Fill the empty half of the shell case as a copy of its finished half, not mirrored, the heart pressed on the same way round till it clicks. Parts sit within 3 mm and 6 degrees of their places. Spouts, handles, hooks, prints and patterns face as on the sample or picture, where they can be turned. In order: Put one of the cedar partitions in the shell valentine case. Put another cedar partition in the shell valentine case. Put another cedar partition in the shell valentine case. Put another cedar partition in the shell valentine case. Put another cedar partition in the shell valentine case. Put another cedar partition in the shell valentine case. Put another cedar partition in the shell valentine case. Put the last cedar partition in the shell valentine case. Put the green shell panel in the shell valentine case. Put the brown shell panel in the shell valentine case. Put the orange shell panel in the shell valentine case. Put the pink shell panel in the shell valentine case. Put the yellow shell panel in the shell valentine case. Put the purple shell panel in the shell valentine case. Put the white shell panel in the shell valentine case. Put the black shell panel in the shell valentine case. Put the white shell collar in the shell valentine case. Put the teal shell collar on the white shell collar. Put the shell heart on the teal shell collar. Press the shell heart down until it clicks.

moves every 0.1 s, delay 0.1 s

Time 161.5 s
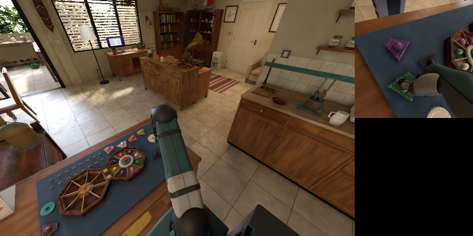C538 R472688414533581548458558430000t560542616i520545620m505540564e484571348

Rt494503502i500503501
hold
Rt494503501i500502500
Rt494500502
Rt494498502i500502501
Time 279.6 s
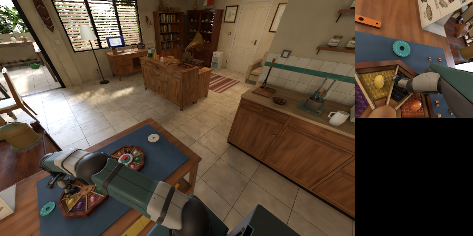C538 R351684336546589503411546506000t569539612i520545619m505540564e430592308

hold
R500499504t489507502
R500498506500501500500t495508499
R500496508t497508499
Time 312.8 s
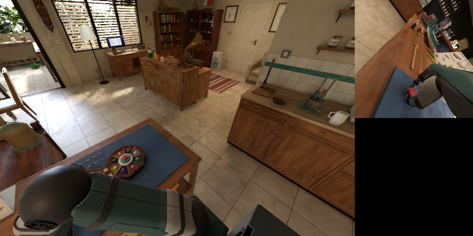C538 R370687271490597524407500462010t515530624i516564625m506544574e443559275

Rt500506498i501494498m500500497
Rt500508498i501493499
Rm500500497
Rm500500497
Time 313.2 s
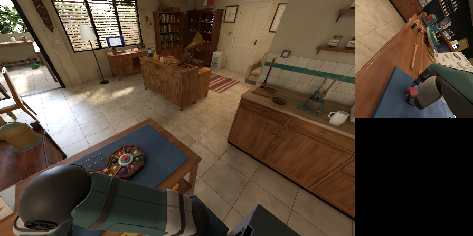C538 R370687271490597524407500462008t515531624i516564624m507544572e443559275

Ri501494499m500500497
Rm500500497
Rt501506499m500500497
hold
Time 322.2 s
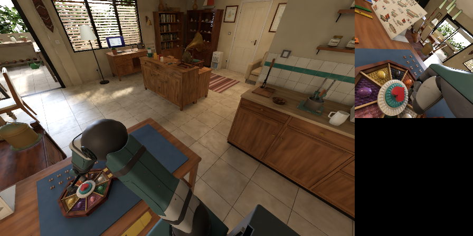C538 R371669337500600500409500542000t523544583i517549625m506544575e454553303

R503506503500501500500
R501505502
R501505501
R500507500t500500499
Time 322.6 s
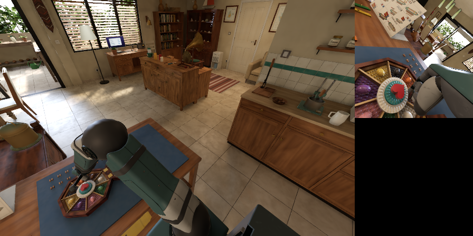C538 R372671338500600500410500543000t521544581i517548625m506544575e454554304

R500508500
R500507500
R501504500
hold
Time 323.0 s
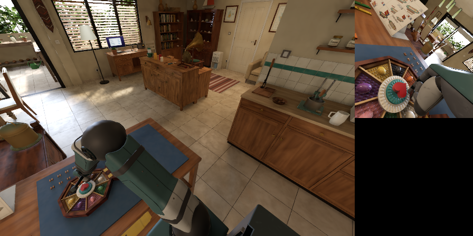C538 R372674338500600500410500543000t521544580i517548625m506544575e452555305

R502501500
R503500499
R504500498
hold
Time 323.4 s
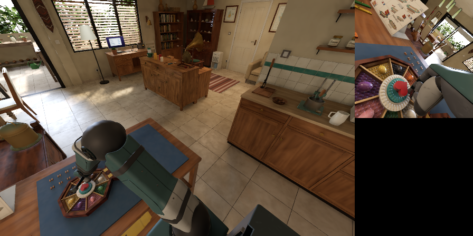C538 R373674338500600500410500543000t521544580i517548625m506544575e452555305

hold
R500500500
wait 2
R501499500
hold
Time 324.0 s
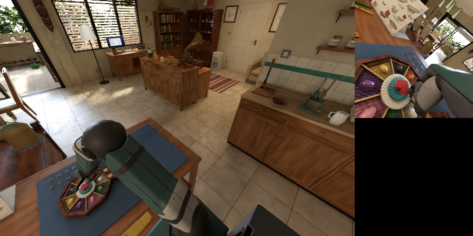C538 R374674338500600500410500543000t521544580i517548625m506544575e453555305

R502500499
hold
hold
hold
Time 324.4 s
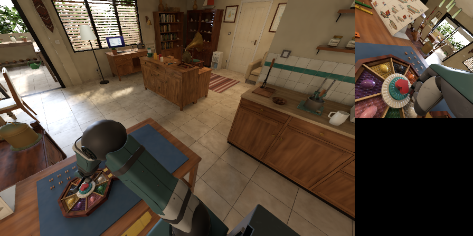C538 R374674338500600500410500543000t521544580i517548625m506544575e453554304

hold
R501500499
hold
R501500499
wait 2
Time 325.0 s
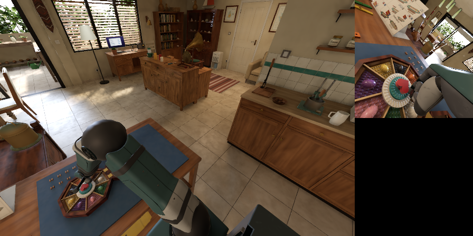C538 R374674337500600500410500543000t521544580i517548625m506544575e453554304

hold
R499499501
R498499502
R498498502
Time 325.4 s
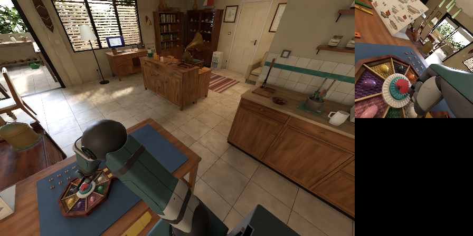C538 R374674337500600500410500543000t521544580i517548625m506544575e453554304

R499495501
R499493501
R499492500
R497492499
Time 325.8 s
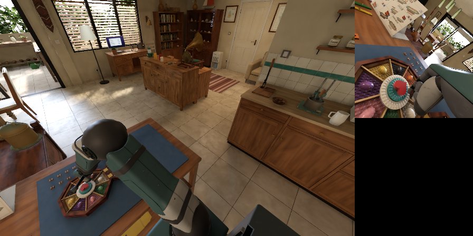C538 R374672338500600500410500543000t521544580i517548625m506544575e454554304

R495492498
R494495497500499500500
R494498497
R496500498
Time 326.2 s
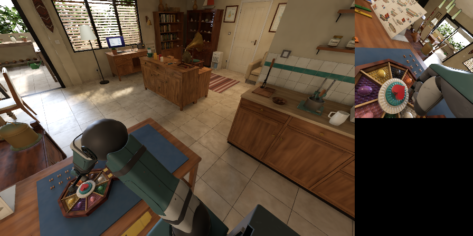C538 R372670337500600500409500542000t521544580i517548625m506544575e454553303

hold
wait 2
R500501496500499500500
R501501492
R501503490500498500500
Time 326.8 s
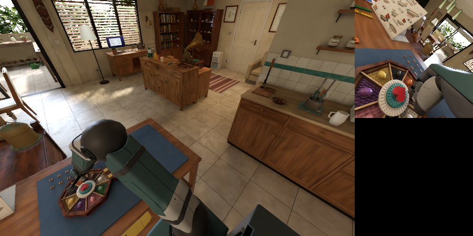C538 R371670336500600500409500541000t521544580i517548625m506544575e454553303

R502504491
R501505494500499500500
R500504497
R500504499
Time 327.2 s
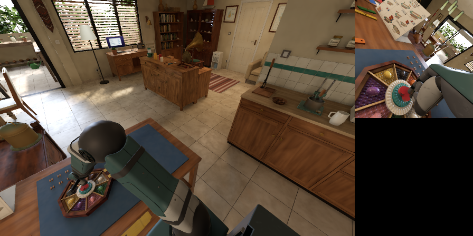C538 R371671333500600500408500540000t521544580i517548625m506544575e453553302

R500504500
R500506500
R500508500
R501510499
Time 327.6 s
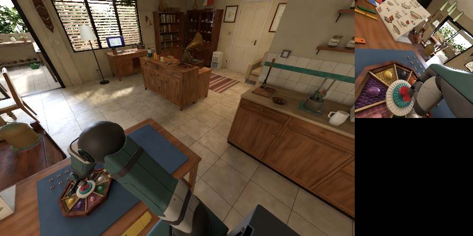C538 R371672333499600500408500540000t521544580i517547624m506544575e452554302

R502513499
R502514499
R503516499i499504501
R503516499i499505502
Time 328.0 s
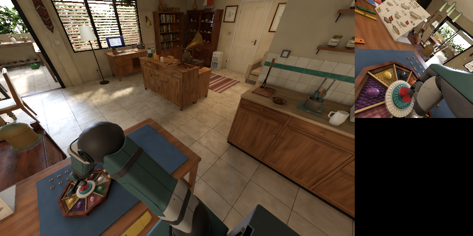C538 R370672333498600500408498540000t521544580i518545623m506544575e451554302

hold
Ri499504502
hold
Ri499506502
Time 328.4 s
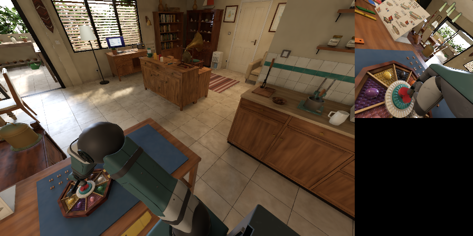C538 R370673333498600500408498540000t521544580i518545623m506544575e451554302

R503512498
R503508498
R502504499i499507502
R502499499i499507502
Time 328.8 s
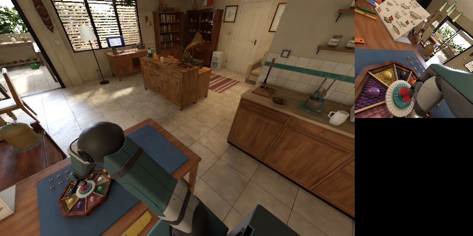C538 R370672333499600500408499540000t521544580i518546624m506544575e452554302

R501494499i499507502
R500490500i499507502
R500490501i500501500
R500493501i500498499
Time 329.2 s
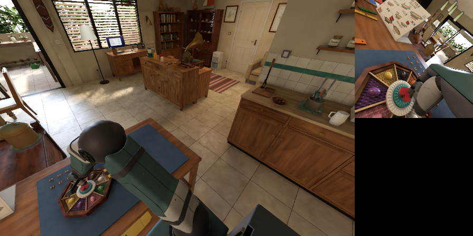C538 R371670333500600500408500540000t521544580i517550625m506544575e454553302

R500497500
hold
Ri500502501
Ri500502501
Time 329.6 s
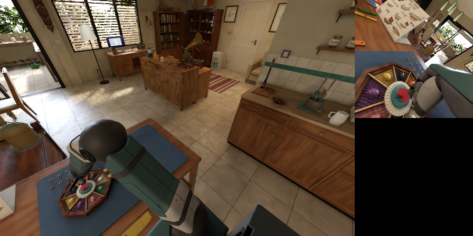C538 R371668333500600500408500540000t521544580i518546624m506544575e455552301

hold
Rt500500508i499509503
Rt498492529i497528504
Rt495468543i497546502
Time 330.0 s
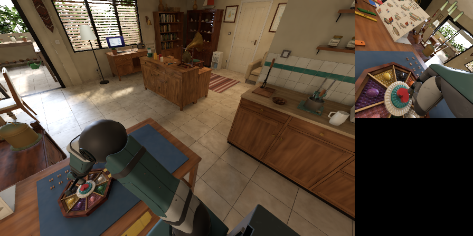C538 R371669333500600500408500540000t521544584i517551626m506544575e455552301

Rt495449535i499548498
Rt496453517i500536495
Rt498470501
Rt499487497
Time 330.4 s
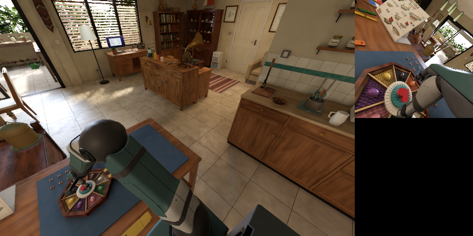C538 R371669333500600500408500540062t516496625i515601625m506544575e455552301

hold
hold
hold
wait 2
R501500499503496500500t500513502i500492501
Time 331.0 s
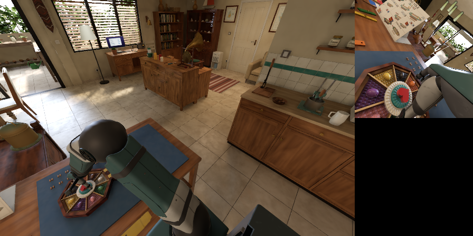C538 R371669333500600500408500540071t515488623i515603624m506544575e455552301

R501501499506492499500t500518502i500487501
R501502497512483497500t500516501
R501506496517476496500t500511500
R501512496517477497500t500511500i500493499
